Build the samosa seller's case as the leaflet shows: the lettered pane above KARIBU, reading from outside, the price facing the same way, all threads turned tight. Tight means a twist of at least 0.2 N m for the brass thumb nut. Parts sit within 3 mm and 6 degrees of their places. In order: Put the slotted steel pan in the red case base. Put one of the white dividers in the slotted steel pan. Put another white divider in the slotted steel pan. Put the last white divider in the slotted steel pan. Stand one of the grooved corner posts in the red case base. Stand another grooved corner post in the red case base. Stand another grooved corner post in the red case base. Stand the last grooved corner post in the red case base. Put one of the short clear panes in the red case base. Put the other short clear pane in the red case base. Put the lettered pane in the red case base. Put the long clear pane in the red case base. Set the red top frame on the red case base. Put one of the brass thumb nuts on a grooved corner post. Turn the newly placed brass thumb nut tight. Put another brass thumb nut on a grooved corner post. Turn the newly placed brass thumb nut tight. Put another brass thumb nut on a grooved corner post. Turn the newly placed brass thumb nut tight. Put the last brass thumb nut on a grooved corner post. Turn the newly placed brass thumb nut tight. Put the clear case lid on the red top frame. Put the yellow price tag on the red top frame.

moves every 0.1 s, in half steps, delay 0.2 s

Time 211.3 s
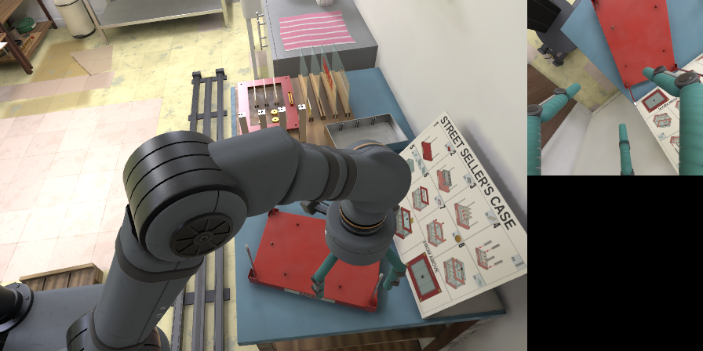C551 R524657316501600500491500600128e476557292

hold
R500502500
Re504494501
Re507484504
Re510478506
Re512476508
Re513476506
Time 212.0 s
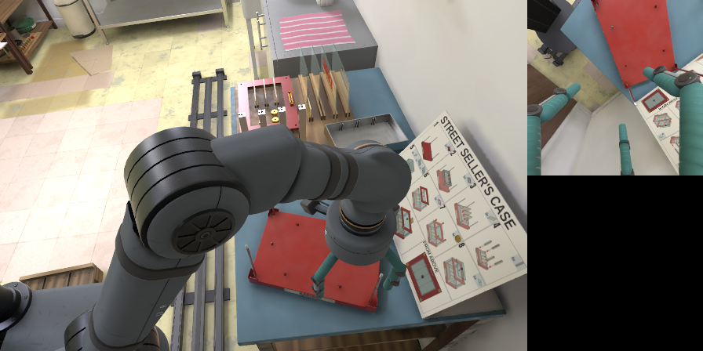C551 R524657316501600500491500600128e478555293

R500500500e512476505
Re510480506
R500498500e507484504
Re504490501
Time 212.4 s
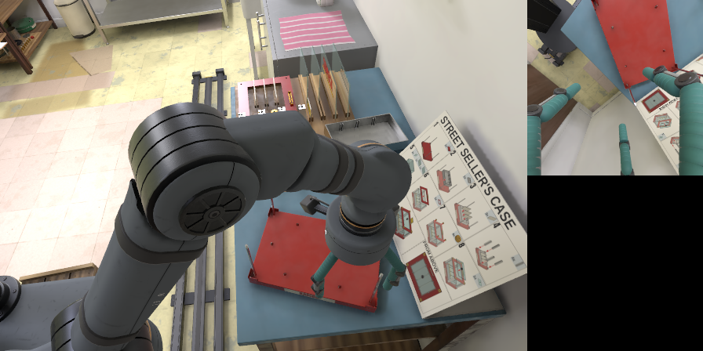C551 R524657316500600500491500600128e481550295

hold
hold
R511500483500518500460
R523500467500538500460
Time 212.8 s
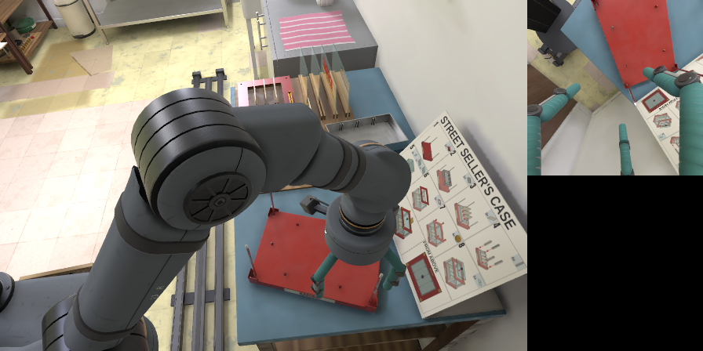C551 R524657316501600500492500600128e481549295

R537502450500556500460
R545504441500570500460
R547506435500576500460
R550506435500576500460
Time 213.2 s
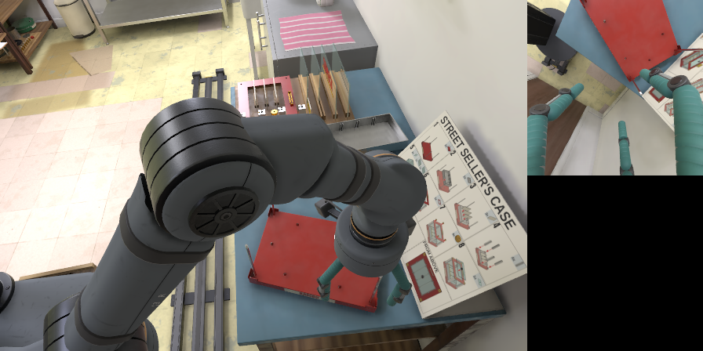C551 R530658308500600500523500597110e485550290

R548504434500578500460
R548504434500578500460
R547506435498576499460
R546506439498572499466
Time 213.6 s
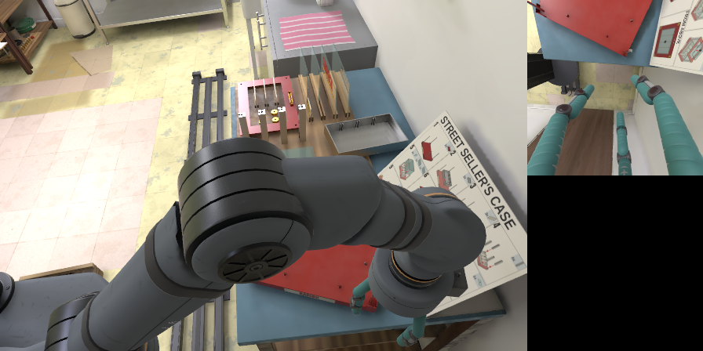C551 R539659295500600500568500573079e491554284

R536504452498556499500
R526502467498540499500
R513500485498520499500
R504500495500506500500
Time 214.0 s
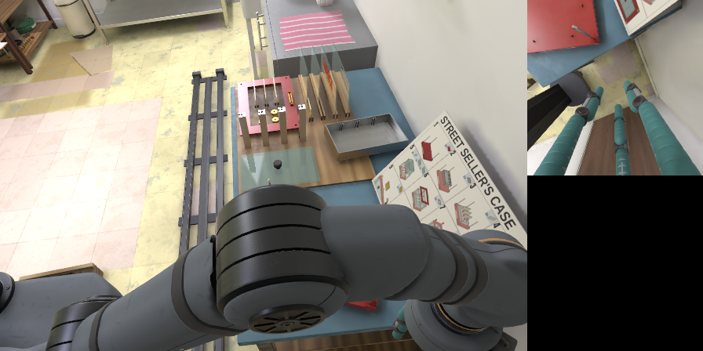C551 R548660282499600500595500530042e497559277

hold
hold
hold
B500503500
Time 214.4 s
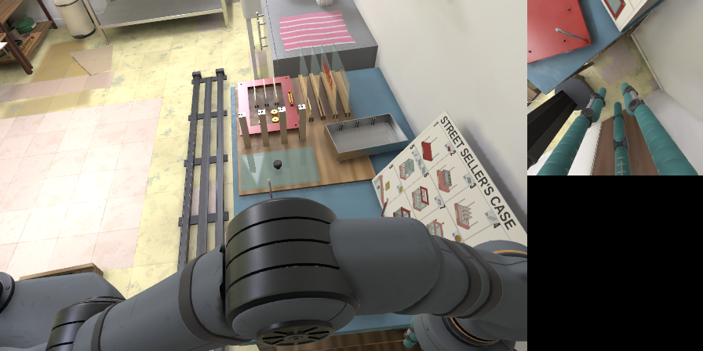C551 R550660280500600500598500521036e498560276

B500509500
B500517500
B500524500
R499500504 B500530500
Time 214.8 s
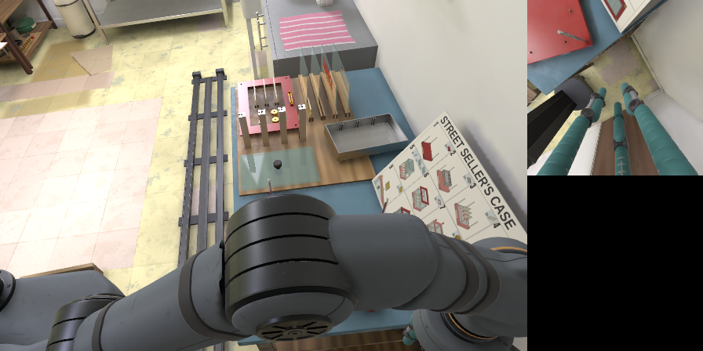C551 R550660282500600500598500521036e497560277

B500536500
B500542500
B500547500
B500552500
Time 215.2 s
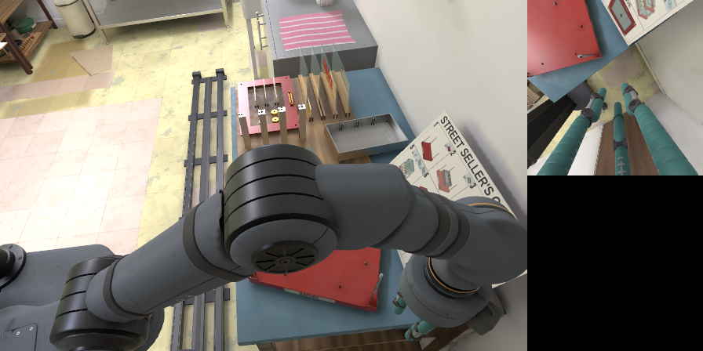C551 R548660296500600500598500521036e496560290

B500557500
B500561500
B500564500
B500567500
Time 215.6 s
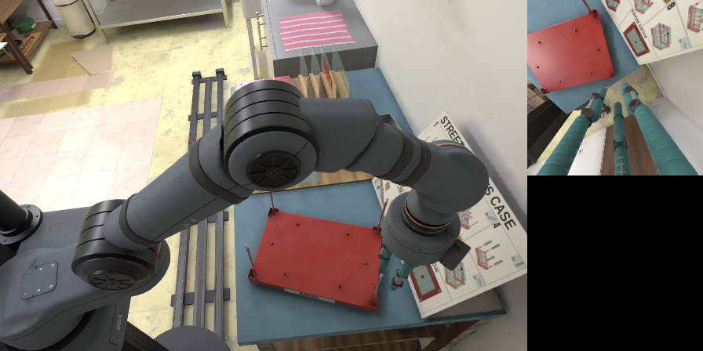C551 R546660319500600500598500521036e494560312

B500570500
B500572499
B500573499
B500573500
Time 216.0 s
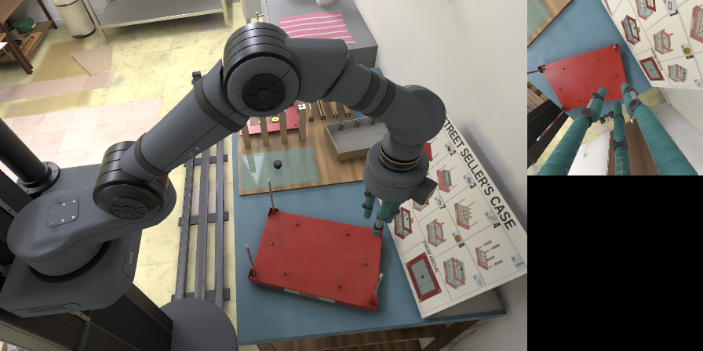C551 R544660353500600500598500521036e491560348

B500574500
B500573500
B500571500
B500569500
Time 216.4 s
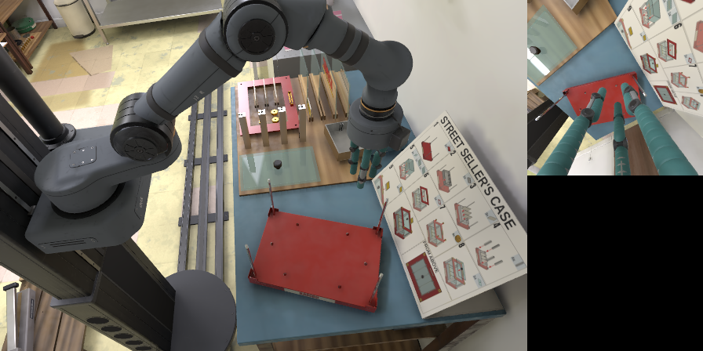C551 R541660384500600500598500521036e489560380

B500567500
B500563500
B500559500
B500555500
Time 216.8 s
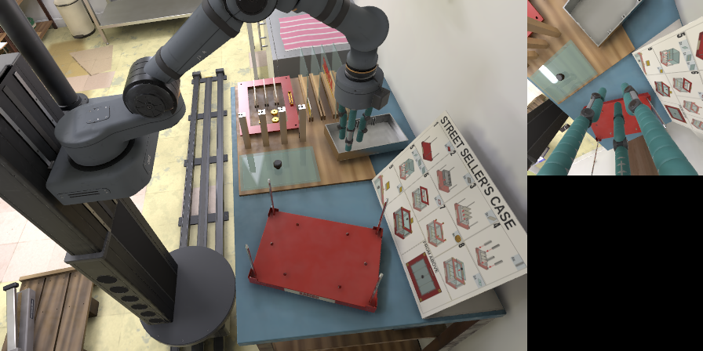C551 R539660413500600500598500521036e486560409

B500551500
B500545500
B500539500
B500533500
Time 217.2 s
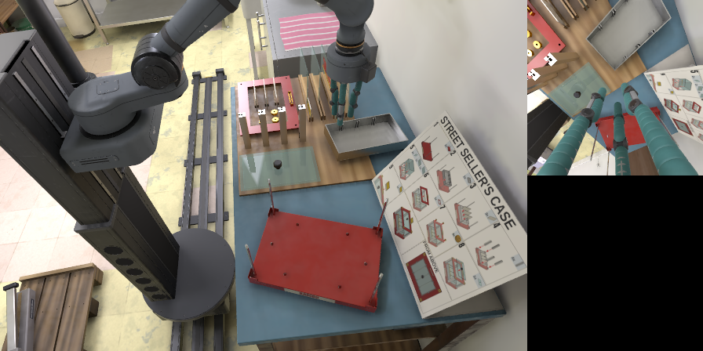C551 R537660433500600500598500521036e485560426

B500527500
B500520500
B500514500
B500507500
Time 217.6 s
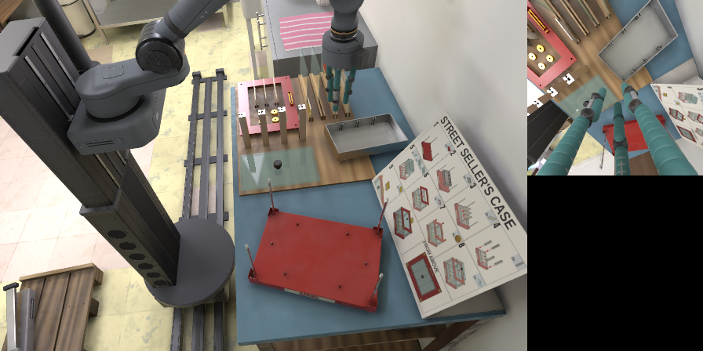C551 R536660447500600500598500521036e484560441

hold
hold
R500526500
R499554504
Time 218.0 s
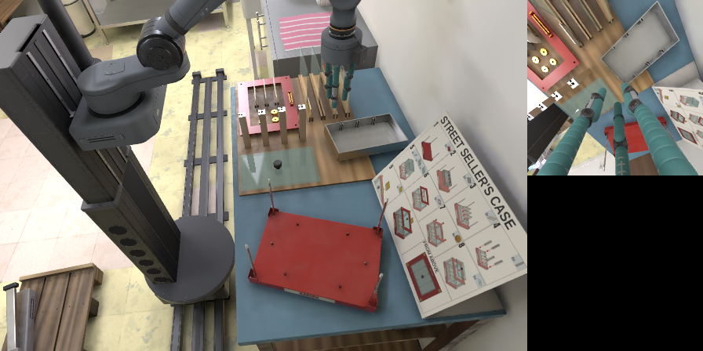C551 R536660449500600500598500521036e483560445

R498584509
R499602507
R499608507
R499602507
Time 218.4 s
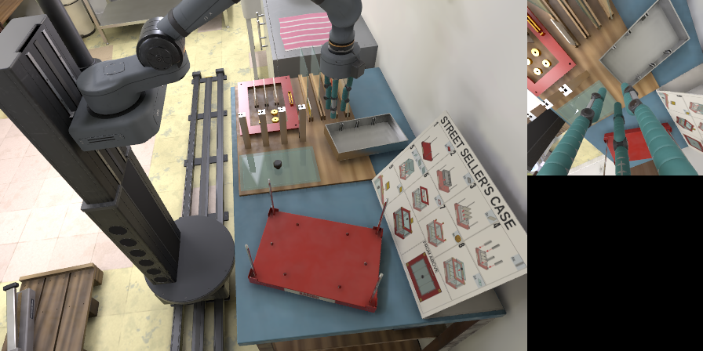C551 R535673450499600500598501521036e487565445

R499580504
R500554503
R500526500
hold
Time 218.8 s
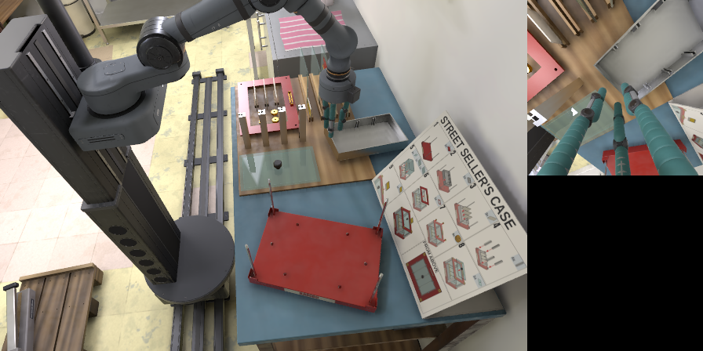C551 R535693451499600500598501521036e493578447

hold
hold
hold
R497518500
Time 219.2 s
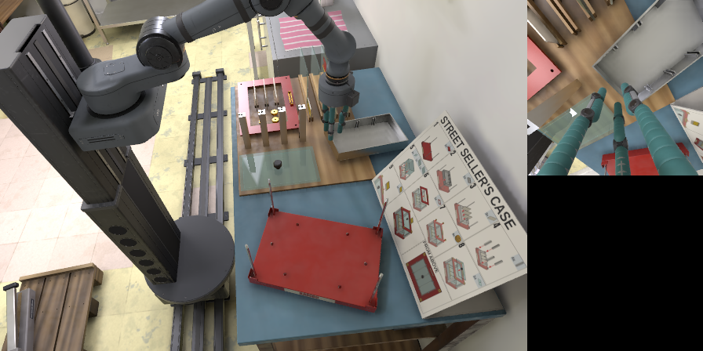C551 R535695451500600500598500521036e493580447

R494536500
R496544499
R498540499
R500534500
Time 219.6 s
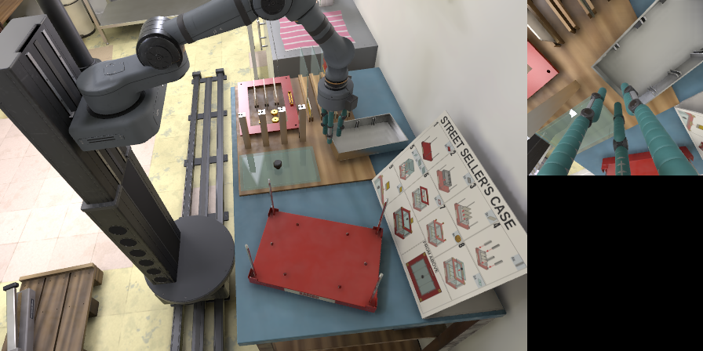C551 R534700451499600500598501521036e494582447

R502528501
R502518501
hold
hold
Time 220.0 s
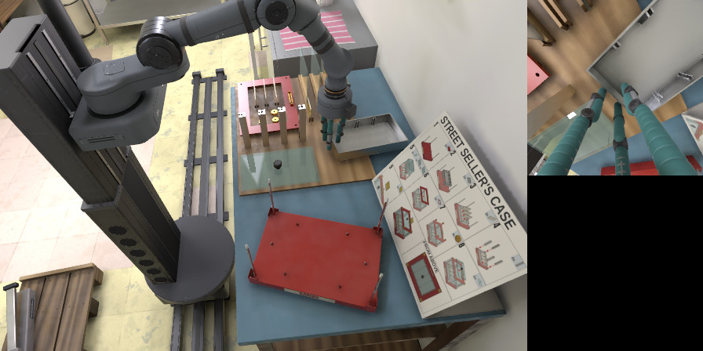C551 R534707451499600500598501521036e496589447

R500498500500500497464
hold
R500500500500500500500
hold
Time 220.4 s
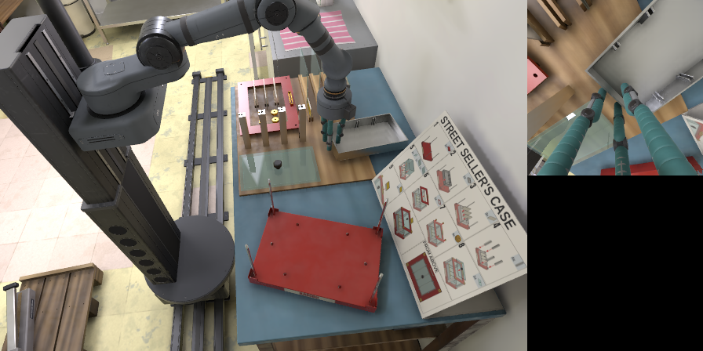C551 R534707451501600500598499521029e496589448

hold
hold
hold
hold
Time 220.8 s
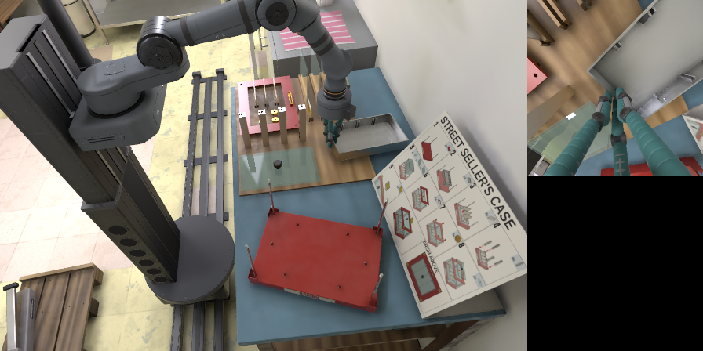C551 R534707451499600500598501521009e496589447

hold
hold
hold
hold
R503496500
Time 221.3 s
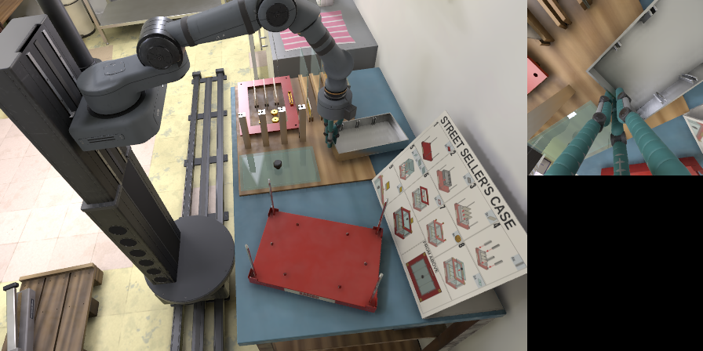C551 R534707451499600500598501521008e496590448

R504494501
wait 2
R500498500
R500494500
R502472501
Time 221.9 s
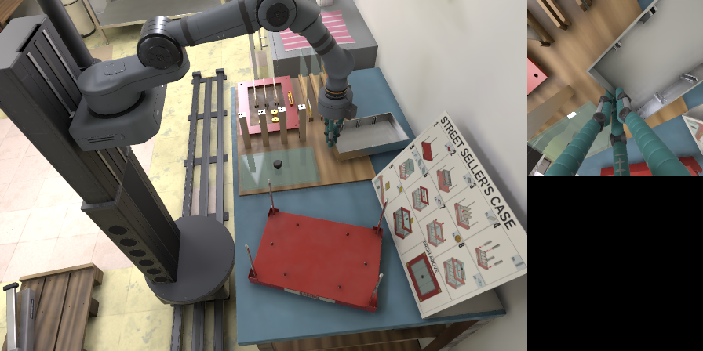C551 R535707451499600500598501521008e496589448

R502446501
R500416500
R498396499
R497382495
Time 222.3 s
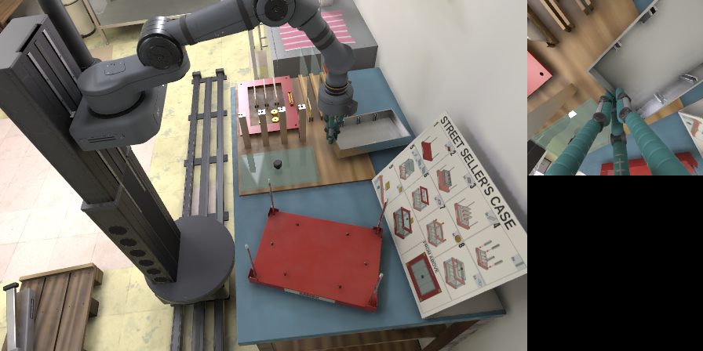C551 R535702451499600500598501521008e495585448

R489378488501502498500
R472384474501504498500
R452396457500506500500
R433418440498510499500
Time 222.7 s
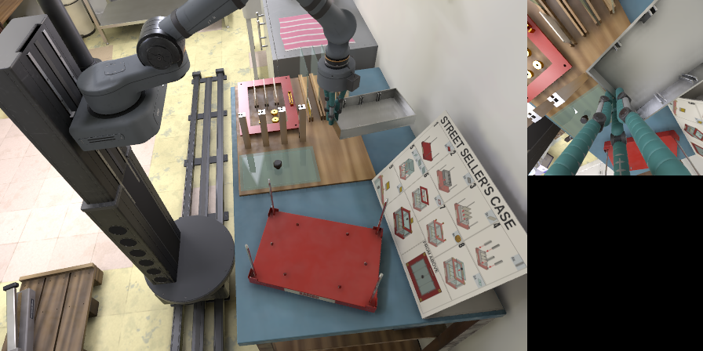C551 R533675449500600500598500521008e485562445

R419444426500512497500
R411466420501512498500
R406480416500512500500
R405490417499512502500
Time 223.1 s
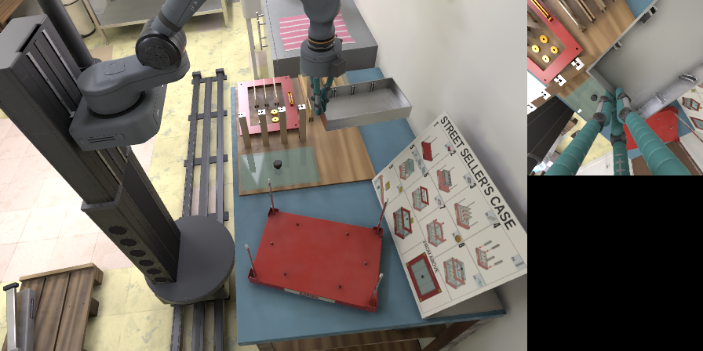C551 R518660436501600500599499514008e470547437

R405492417500514500500
R409492413500514500500
R414490409500514500500
R428488400500516500500
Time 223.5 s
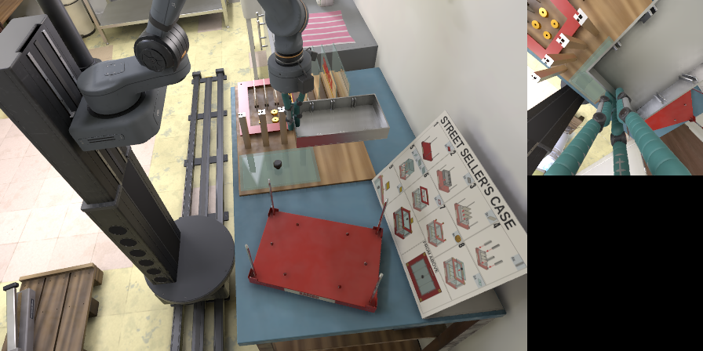C551 R498657419501600500600499505008e458539427

R444488390500518497500
R466488382500518497500
R485488378500518497500
R502492376498520499500
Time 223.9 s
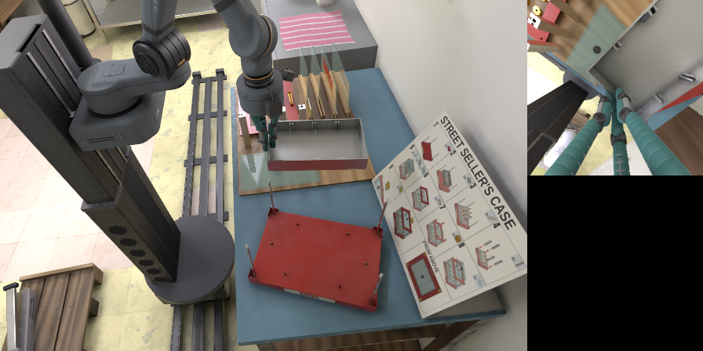C551 R484655397501600501600499493008e450537414

R513502380498520496500
R514532391497518495500
R511564410497516495500
R508594444498510496500
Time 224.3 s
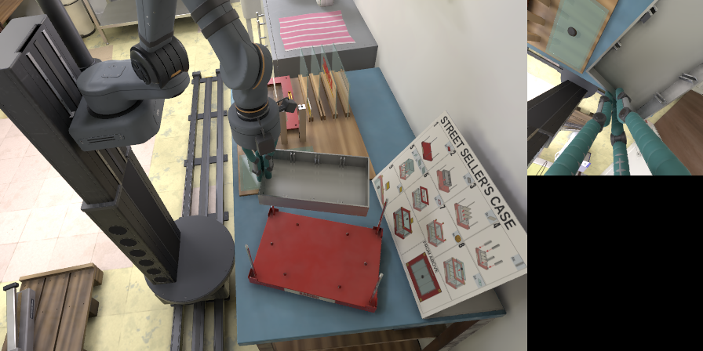C551 R484655374500600502598500480008e452539401

R506612474498504496500
R502622494
R500616500
R500590503
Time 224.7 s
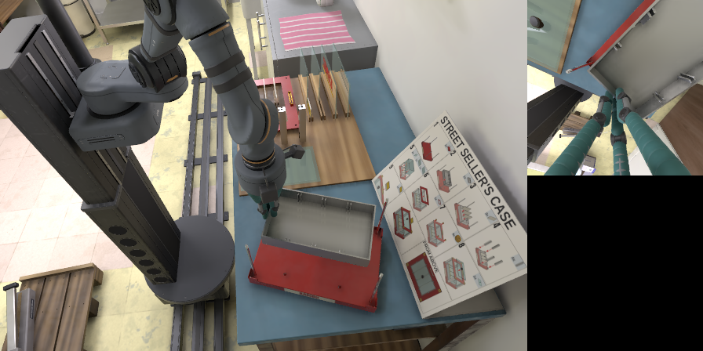C551 R485677360501600502596500472008e464556381

R500560503
R502530504
R500508503498500496500
hold
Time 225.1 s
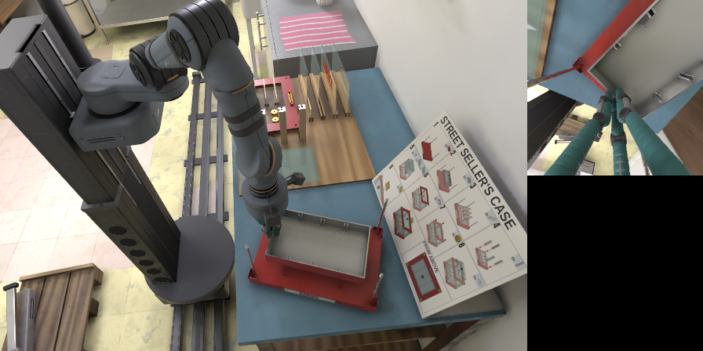C551 R485694360501600501596499472008e469566376

hold
hold
R503498500498500496500
hold
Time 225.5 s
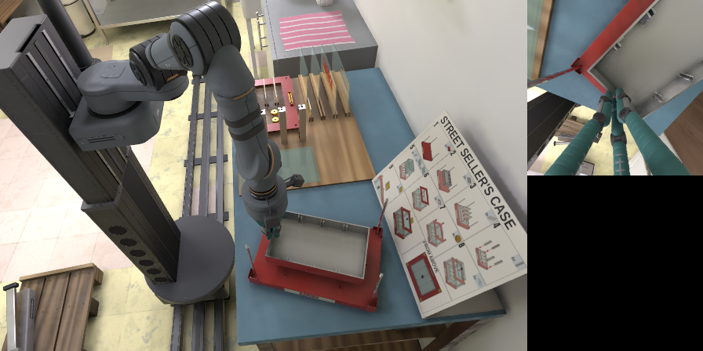C551 R485696360501600501596499472008e469567376

R501504498498500496500
R498518496497500495500
R500528494
R500528497497500497500
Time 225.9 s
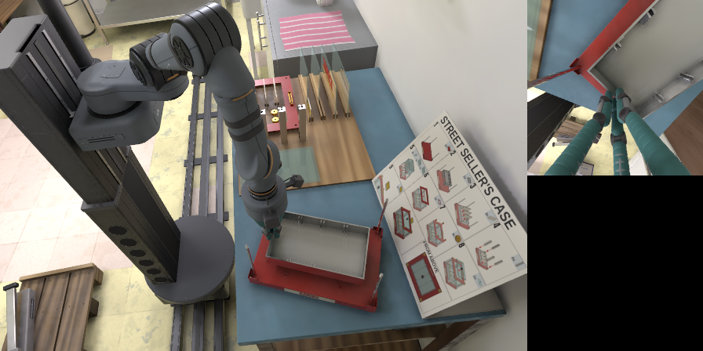C551 R485697360503600500596498472008e469567376

R503518497
R503506500
hold
hold
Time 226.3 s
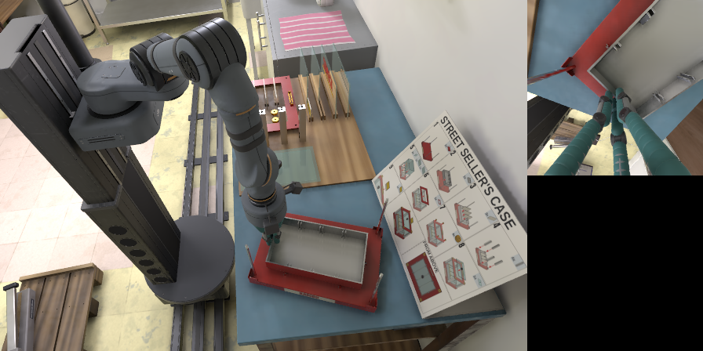C551 R484703359503600499596497472008e471572373

hold
R504496498
hold
hold
hold
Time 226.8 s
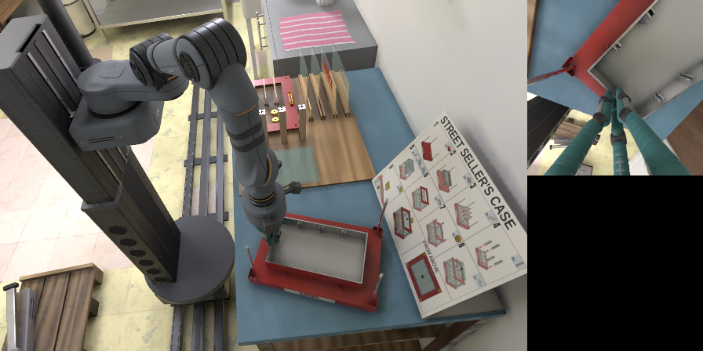C551 R484703359503600499596497472008e471572373

R503496500498500496500
hold
hold
R503498497
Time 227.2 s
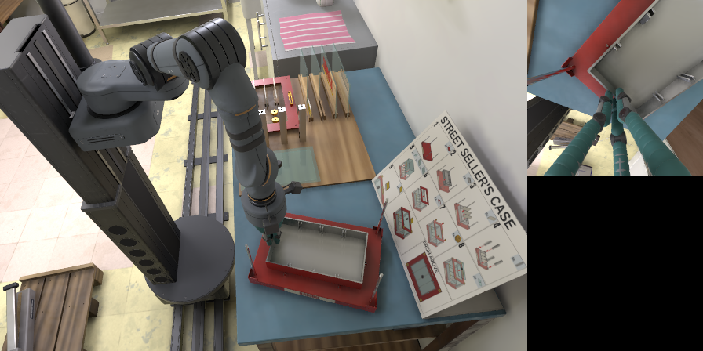C551 R484703359504600498596496472008e470572373

R503500497
R504500498
hold
R503502500
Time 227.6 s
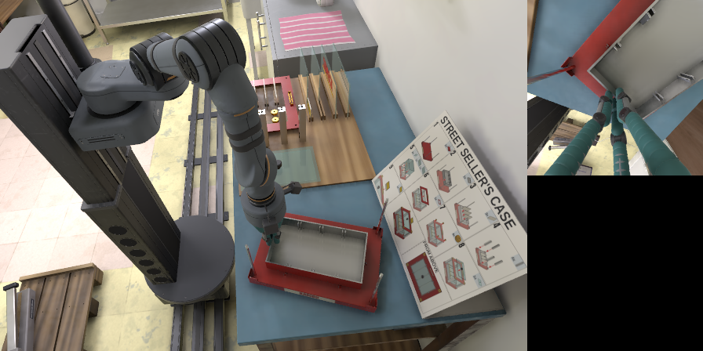C551 R484703359504600498596496472008e470573373

hold
hold
R504504498500500503524
hold
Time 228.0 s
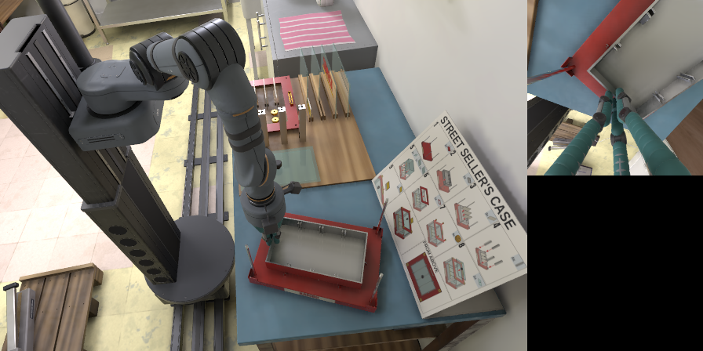C551 R484703359504600498596496472008e470573373

hold
hold
hold
R499498502
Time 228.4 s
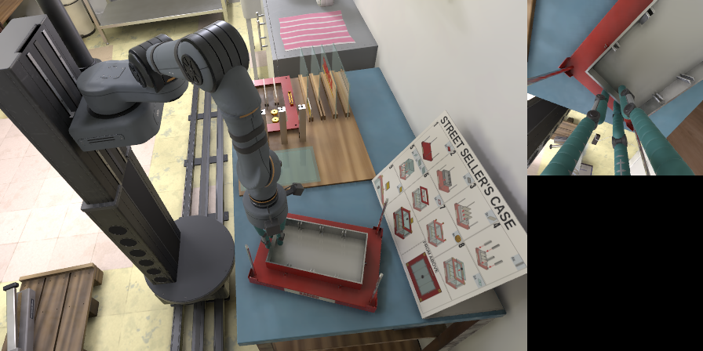C551 R485703359503600498596497472026e471573373

hold
R500500500
hold
hold
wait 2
